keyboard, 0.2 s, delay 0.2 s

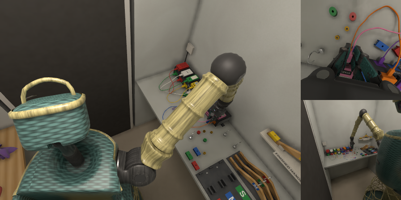R 497 1079 641, 0 100 0, -46 0 89, 13. Base. Camera 1180, 5 81 58, 100 -6 0

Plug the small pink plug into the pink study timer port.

> d4 w2 x13
